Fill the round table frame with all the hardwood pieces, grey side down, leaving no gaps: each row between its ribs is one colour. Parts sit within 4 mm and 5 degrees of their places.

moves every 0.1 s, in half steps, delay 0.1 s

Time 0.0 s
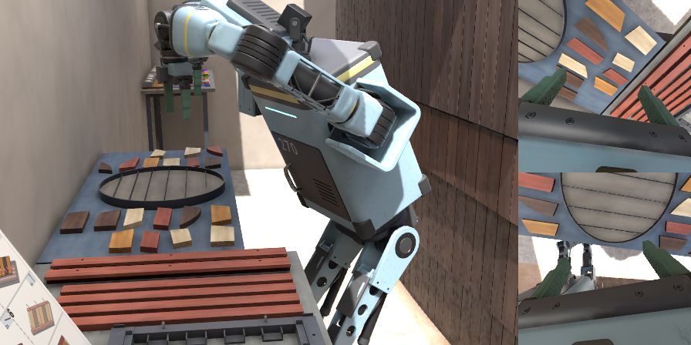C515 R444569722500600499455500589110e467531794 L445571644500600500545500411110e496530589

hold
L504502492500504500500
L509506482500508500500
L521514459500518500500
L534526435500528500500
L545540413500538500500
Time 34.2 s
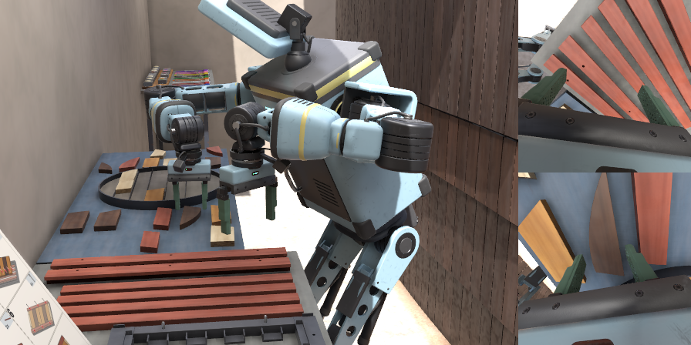C515 R447640663500600501400500497061e420579735 L489615562500600500425500434110e561568537

R500510500498500498500
R500520498
R498520500498500500500
R498512500
hold
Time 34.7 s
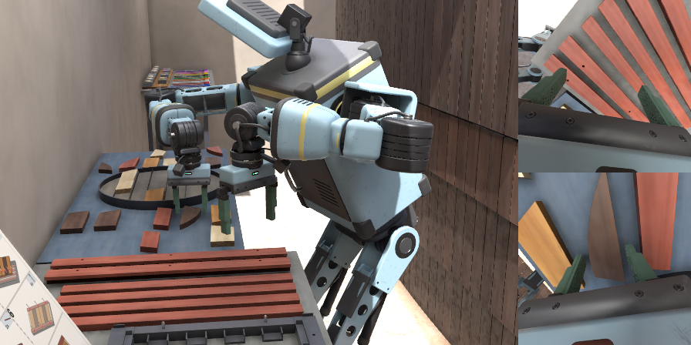C515 R447644663500600499400500497061e420581735 L489615562500600500425500434110e561568537

R500502500
R500500500500500500477
hold
hold
hold
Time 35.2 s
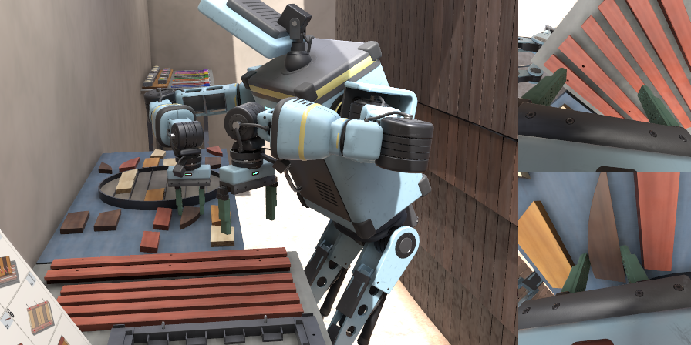C515 R447644663500600499400500497047e420581736 L489615562500600500425500434110e561568537

hold
hold
R500490500
R500478500
R498462502500502500500
R494450506500508500500
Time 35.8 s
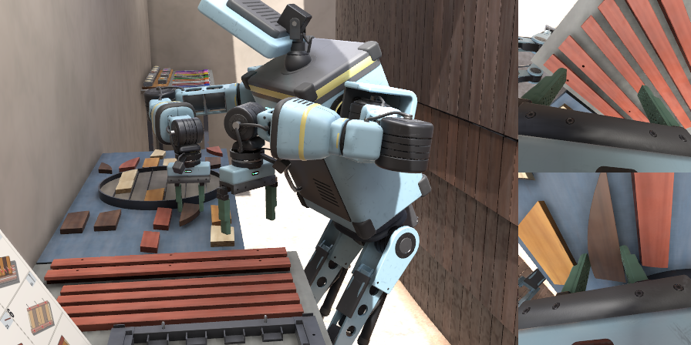C515 R447641663500600499400500497047e420580736 L489615562500600500425500434110e561568537

R483454519500524500500
R467470533500542500500
R450488550500564498500e508488566
R434496562500582498500e514490578
R426500570502592500500
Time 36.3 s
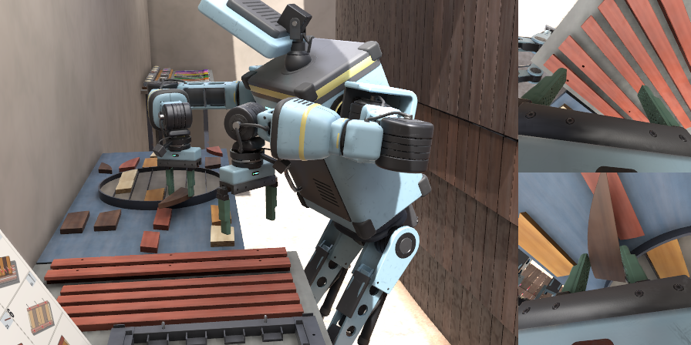C515 R438633671501600499406501535047e421575745 L489615562500600500425500434110e561568537

R426500574502596500500
R426500574500596500500
R426500572500596500500
R424500572502596500500e526496559
R424500572502596500500e526492553
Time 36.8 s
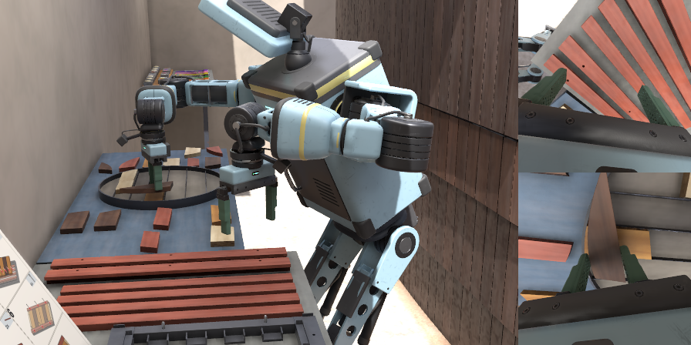C515 R418633691501600500469501595047e427576767 L489615562500600500425500434110e561568537

R424500572502596502500e526496549
R424500574502598502500e523500539
R426500574500596500500e521500533
R424500572500596502500e517498525
R424502572502596502500
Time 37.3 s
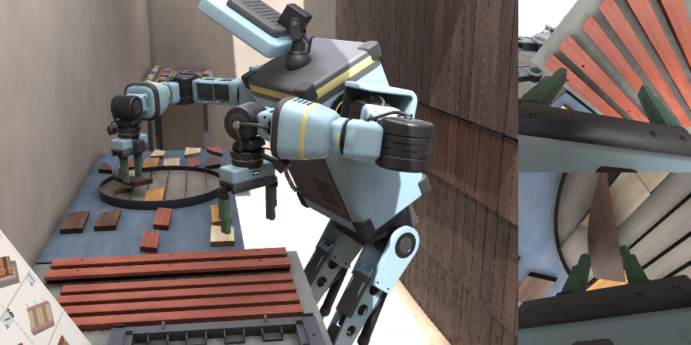C515 R397633712501600500556500583047e433575778 L489615562500600500425500434110e561568537

R426502570502594502500
R432508566500588502500
R442510556500574502500
R459510541500552502500
R475506523500532500500
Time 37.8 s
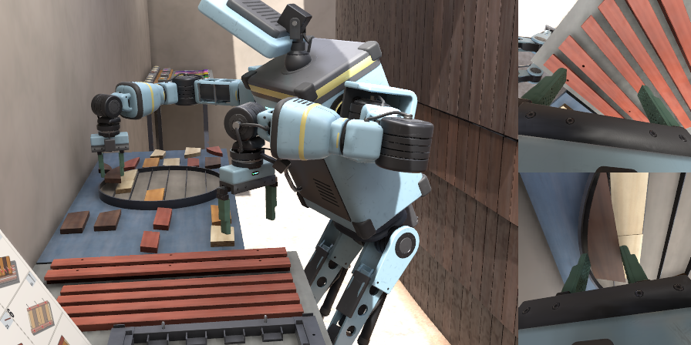C515 R379635729500600501598500518047e435576781 L489615562500600500425500434110e561568537

R488502510500514500500
hold
hold
hold
R500506502502500502500
R502514502
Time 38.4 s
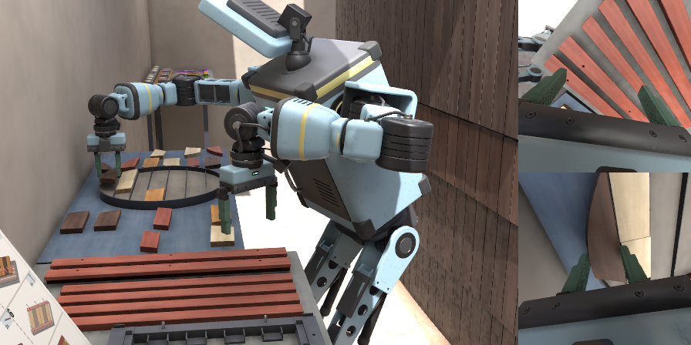C515 R377635731500600501600500509047e435576781 L489615562500600500425500434110e561568537

R502518502
R500518502e498498498
R498512504
R498506504
R498504504
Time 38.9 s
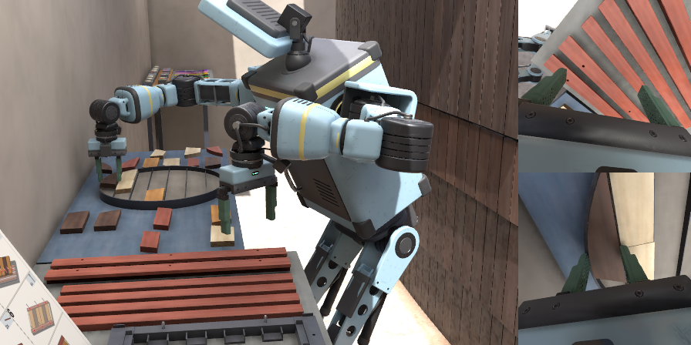C515 R377639732499600502600501509047e435577781 L489615562500600500425500434110e561568537

R498504500
hold
R500504500
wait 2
R500504500500500500510
R500504500500500500507
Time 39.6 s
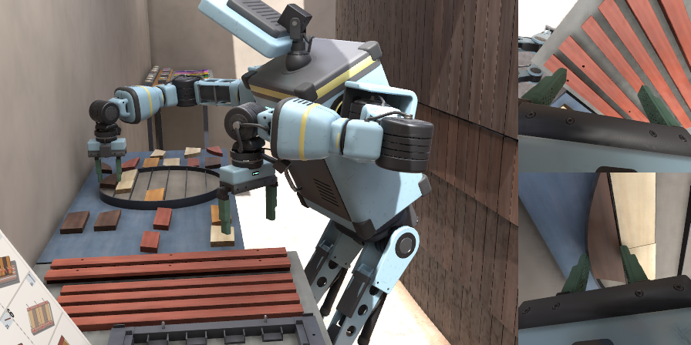C515 R377640732500600501600500508047e435577781 L489615562500600500425500434110e561568537

hold
hold
R500500500
R500496500
R500486498
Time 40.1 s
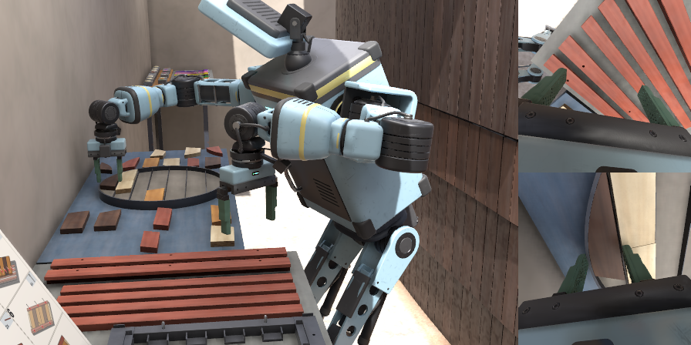C515 R377640732500600501600500508054e435577781 L489615562500600500425500434110e561568537

R502476494500498502500
R503476478500492500505
R505482454500486500500
R506488422500478500500
R509494394500470498500
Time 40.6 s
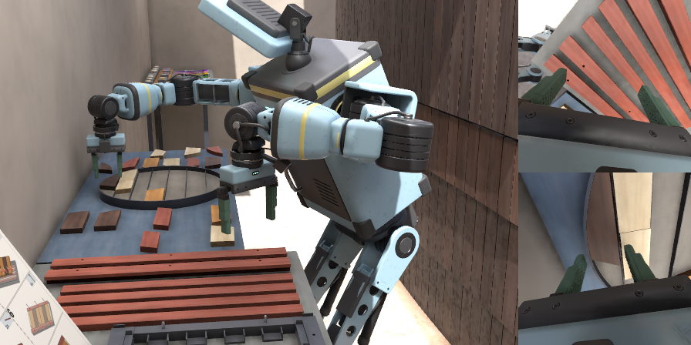C515 R378635725499600501599501516059e434576779 L489615562500600500425500434110e561568537

R510500382500468498500e460496425
R510502386500468498500
R507500410498474500500
R506500442498482500500
R503500470
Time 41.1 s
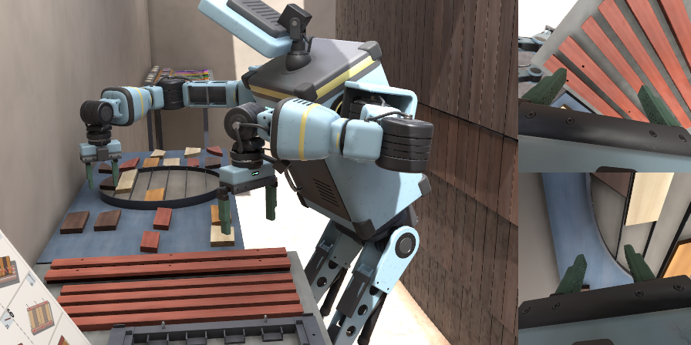C515 R380635697500600500591500541059e425576761 L489615562500600500425500434110e561568537

R502500488500496500500
hold
hold
hold
B499497496
B496491488
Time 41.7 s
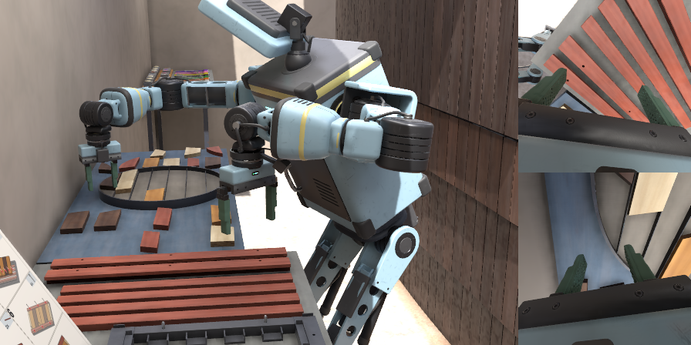C515 R381635695500600500590499544059e424576758 L489615562500600500425500434110e561568537

B494484479
B491478471
B489474464
B487470459
B486468456
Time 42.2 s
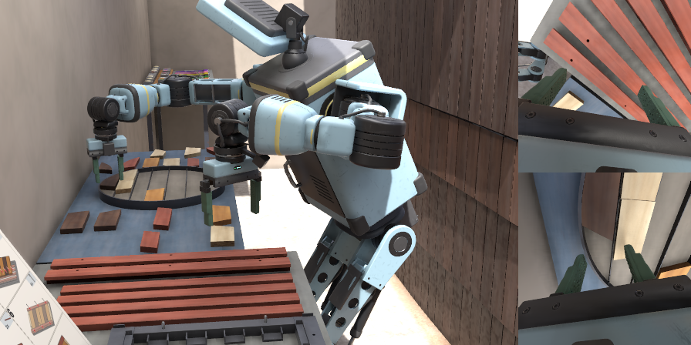C515 R382635718500600501593499536059e430576778 L478615577500600500420500440110e548568546

B486466454
B486466453
B486467454
B486469457
B488472462
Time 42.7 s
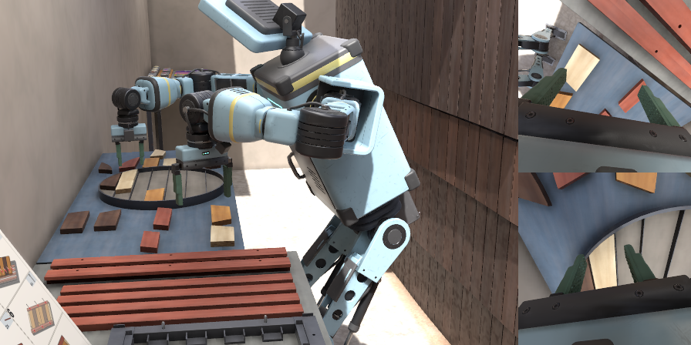C515 R390635766500600500598500520059e448576816 L460615610500600500411500455110e524568567

B490476468
B493482475
B495488484
B498494492
hold
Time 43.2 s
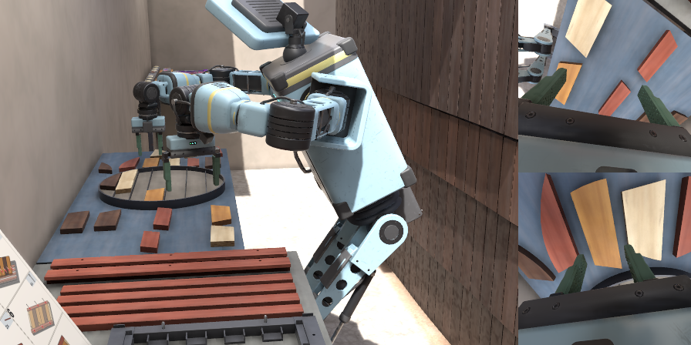C515 R399635795500600500600500509059e463576839 L453615633500600500406500465110e511568583

hold
hold
hold
R500500502
hold
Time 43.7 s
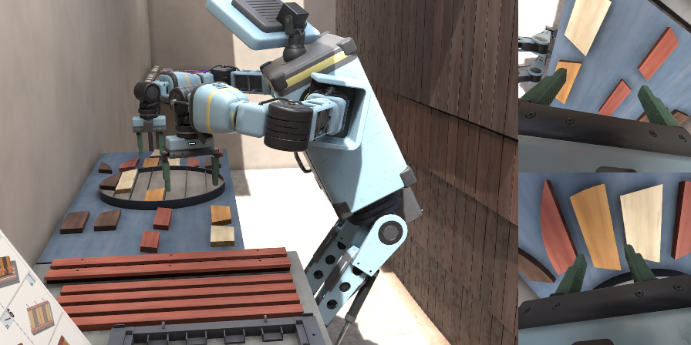C515 R400635796500600500600499508059e463576839 L452615633500600500406500465110e510568583

hold
R496516510
R491532518
R491542518
R494538512
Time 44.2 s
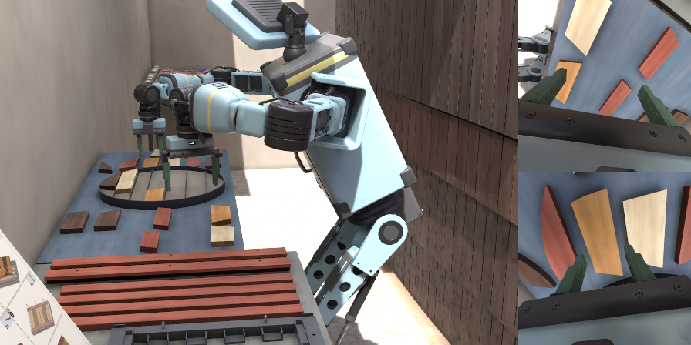C515 R399637797500600500600499508059e463578839 L452615633500600500406500465110e510568583

R498528506
R498516502
hold
hold
R500500500500500500484
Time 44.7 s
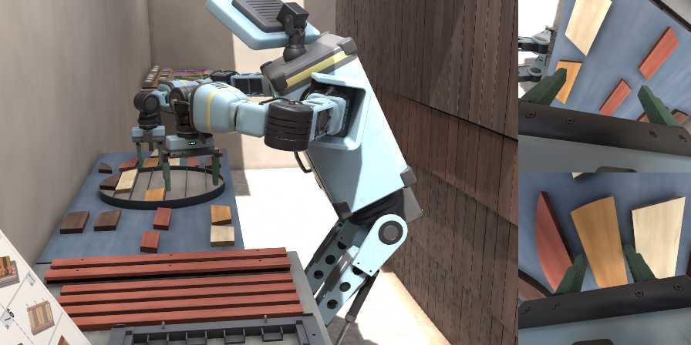C515 R398644799501600500600499508059e463580839 L452615633500600500406500465110e510568583

hold
hold
hold
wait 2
R502490500
R502478498
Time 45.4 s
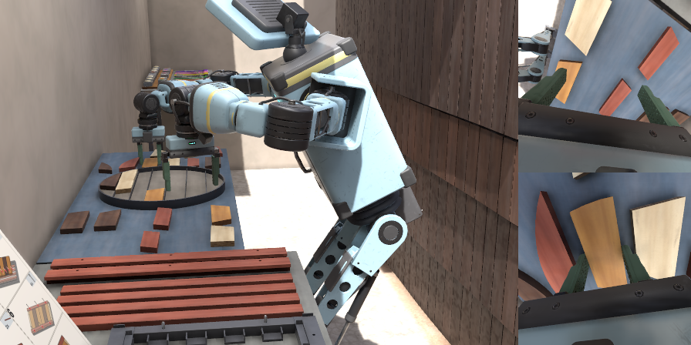C515 R398644799501600500600499508051e463580839 L452615633500600500406500465110e510568583

R500460496
R502450490
R509454472
R518470449e492482490
R526486423e485488480
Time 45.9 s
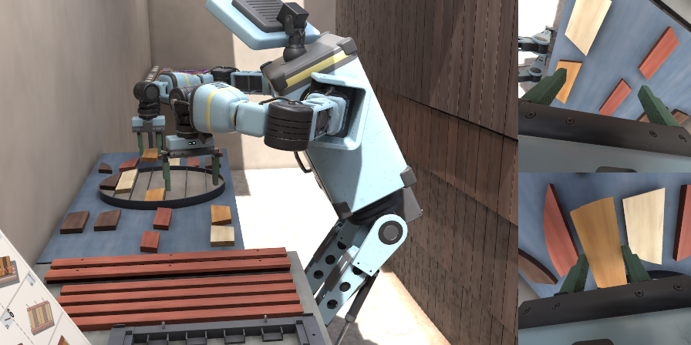C515 R399634795500600500600500508051e463577839 L452615633500600500406500465110e510568583

R531496403e475496467
R535502393e471502459
R535506391e469504453
R533508401e471504453
R529512415
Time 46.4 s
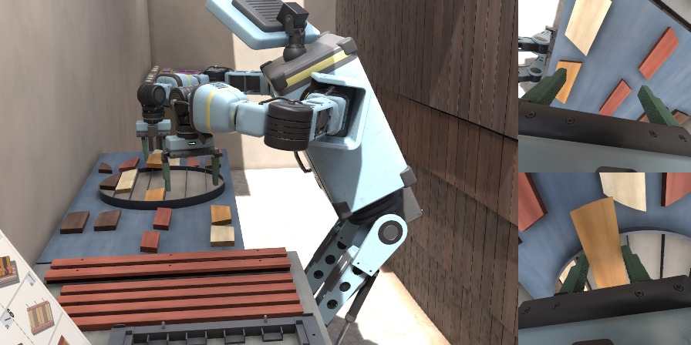C515 R408634769500600500600500508051e457576830 L452615633500600500406500465110e510568583

R520508439
R511506462
R505504482
hold
hold
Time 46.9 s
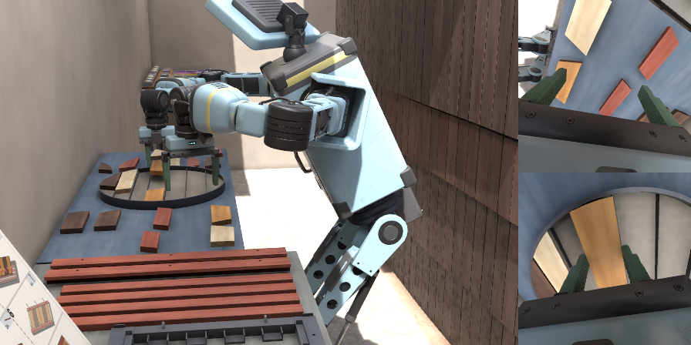C515 R412636757500600500600500508051e452577822 L452615633500600500406500465110e510568583

hold
R500504502500498500500
R500510502
R500516500
R500518502
R498518504
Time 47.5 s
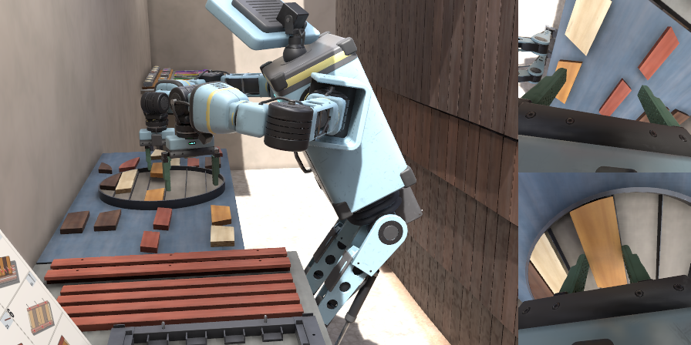C515 R412638757501600500600499509051e453578822 L452615633500600500406500465110e510568583

R498516506
R500510504
R500506502
R500504502
hold
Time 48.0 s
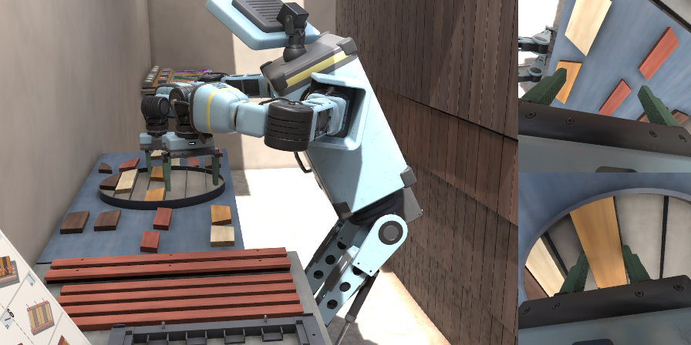C515 R412641757500600500600500509051e453580823 L452615633500600500406500465110e510568583

hold
R500500502500500500510
R500500502500500500507
hold
R500500500
R500496498
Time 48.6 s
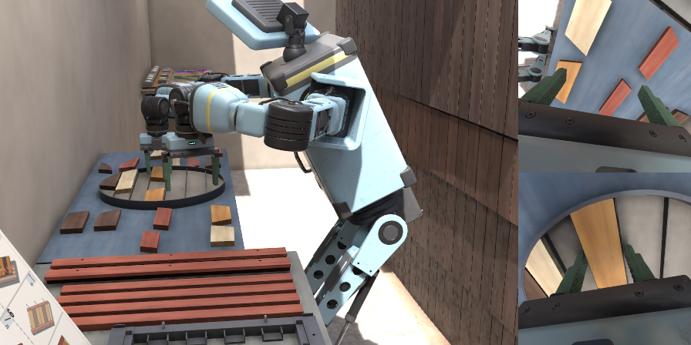C515 R412641758501600500600499509058e453580823 L452615633500600500406500465110e510568583

R500490500
R500482502
R500472504
R503470516500500500514
R505476536e515482530
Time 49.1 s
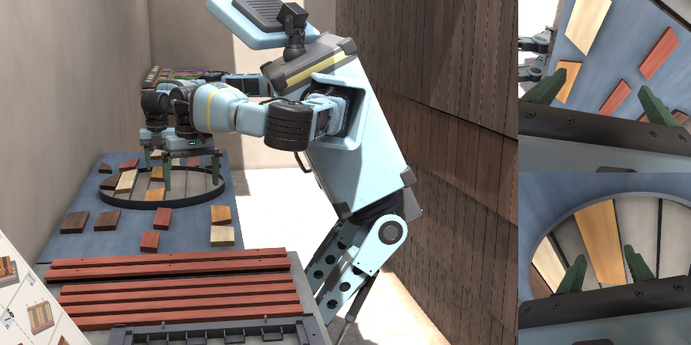C515 R412637758500600500600500509058e453579823 L452615633500600500406500465110e510568583

R506486560e528486549
R509494582e540494565
R511504598e548500571
R511508606e554502570
R511516600e554504562
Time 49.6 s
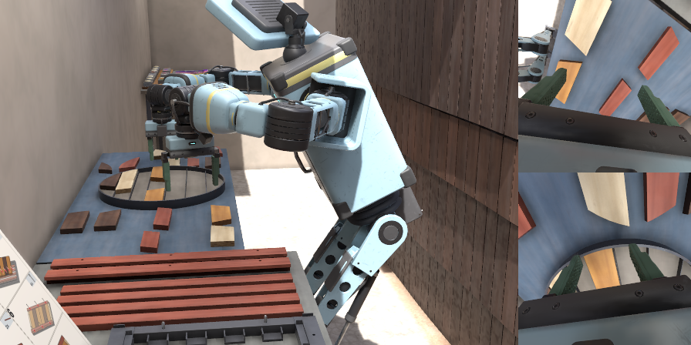C515 R414635778500600500600500509072e461576837 L452615633500600500406500465110e510568583

R511526588
R508528568
R505520546
R503512526
hold
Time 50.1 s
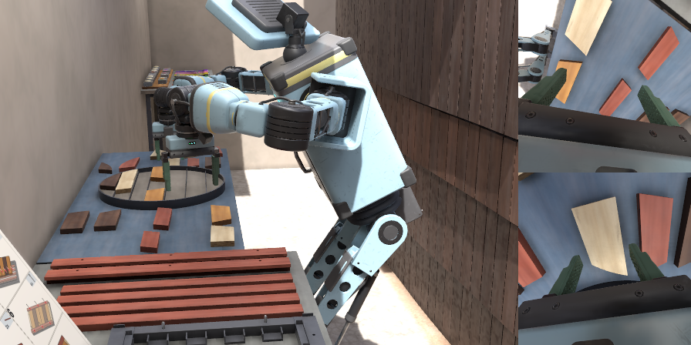C515 R416640797500600500600500509072e472578849 L452615633500600500406500465110e510568583

hold
hold
hold
R498510506
R498518512
R500518510
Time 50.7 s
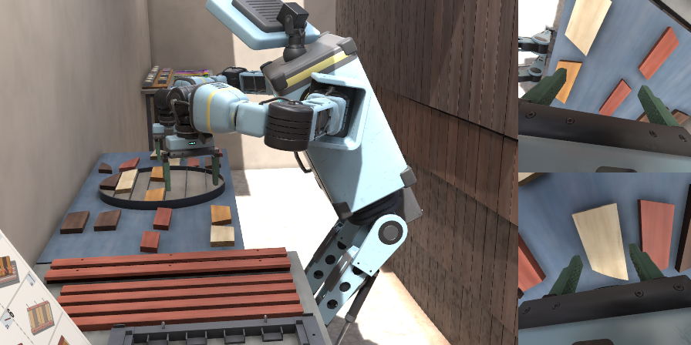C515 R416642799500600500600500509072e473579850 L452615633500600500406500465110e510568583

R500512502
hold
hold
R500500500500500500477
hold
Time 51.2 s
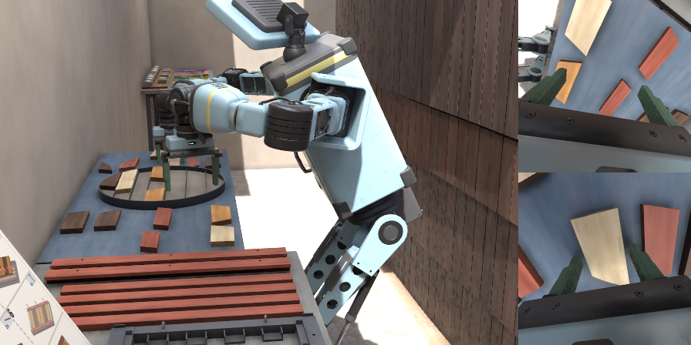C515 R416644799500600500600500509072e474580850 L452615633500600500406500465110e510568583

hold
hold
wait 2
R500490500500500502490
R500478500
R500460500500496500500
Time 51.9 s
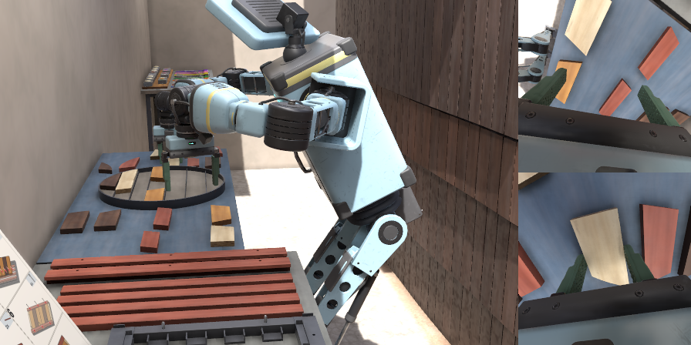C515 R416643800500600500600500509057e474579850 L452615633500600500406500465110e510568583

R502450496500492498500
R508456488500476500500
R513470478500456500500e498484498
R519486467500434500500e492488492
R523496459500418500500e490494492
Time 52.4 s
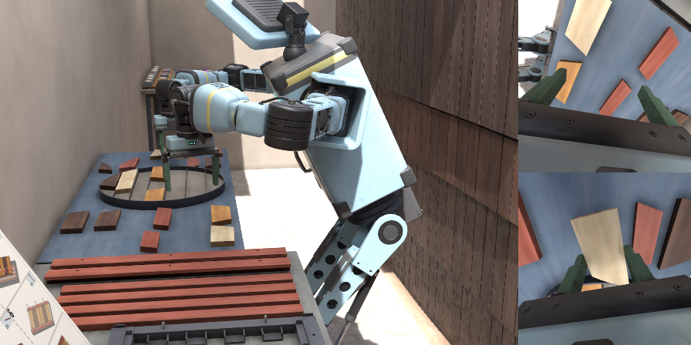C515 R418633796500600500594500533057e474576850 L452615633500600500406500465110e510568583

R527502455500408498500e488500490
R529500453500404498500e488500490
R527498453500400500500e486498486
R529502453500400500500e486502486
R527498453500402500500e484500485
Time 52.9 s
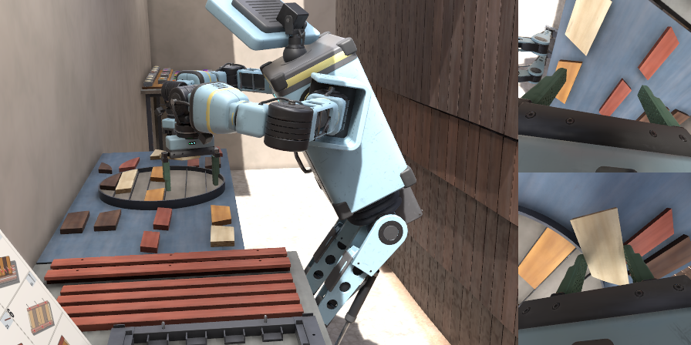C515 R425633784500600500534500594057e470575847 L452615633499600500406499465110e510568583

R529500453500402500500e481500481
R529500453500402500500e481500481
R527500453500402500500e479500477
R529500453500402500500e479500477
R527498453500402500500e479498477
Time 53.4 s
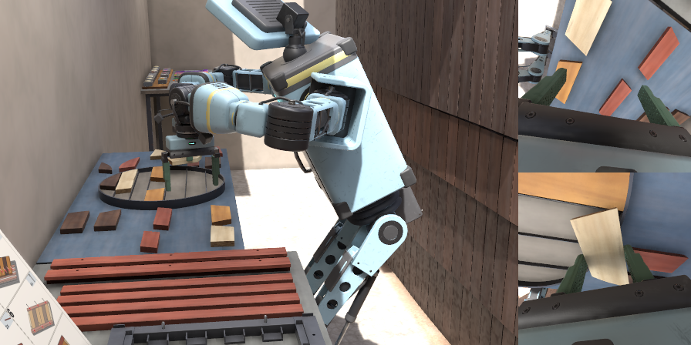C515 R433633771500600500446500584057e465575842 L452615633500600500406500465110e510568583

R529502453500402500500e477500471
R527504455500402500500e479502475
R525508459500412500500e479504471
R521512465500426500500e483504477
R515510476500446500500
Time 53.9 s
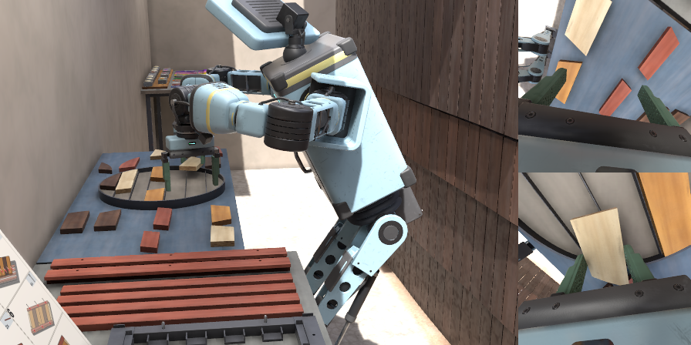C515 R440634759500600500401500513057e460575835 L452615633500600500406500465110e510568583

R510506486500466500500
R504502494500484500500
R502500498
hold
R500500500
hold
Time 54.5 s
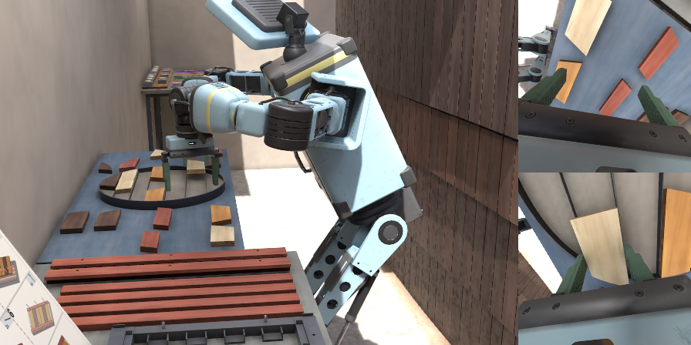C515 R442635756500600500400500491057e458576832 L452615633500600500406500465110e510568583

R500506496
R500512494
R500518496
R498518500
R498518504
R500514506
